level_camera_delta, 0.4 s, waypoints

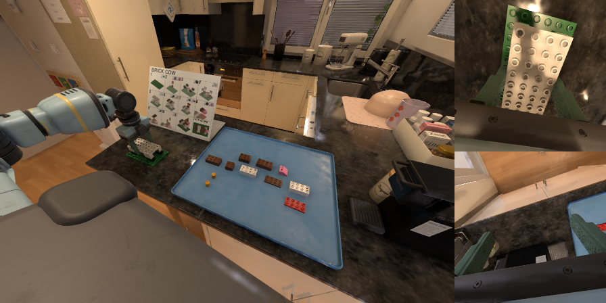R 353 220 -39, 0 100 0, -87 0 50, 110. L -361 429 497, 0 100 1, 42 -1 91, 63. Base. Head 30 43. Camera 1388, 0 68 73, 100 0 0

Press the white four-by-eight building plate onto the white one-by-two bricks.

R498499503500500500500 L499524499498500501490 B500500500
